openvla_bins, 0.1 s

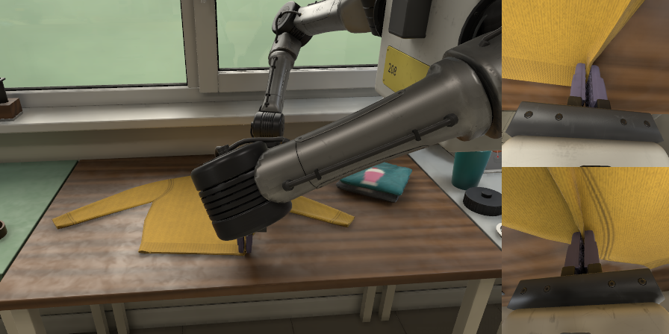R 49 47 1143, 1 89 46, -100 -1 3, 3. L -13 171 907, 1 89 46, 100 0 -3, 6. Base. Camera 584, -1 -89 -46

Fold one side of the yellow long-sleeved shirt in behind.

126 124 126 128 129 125 8 127 125 127 127 129 126 1 128 128 128
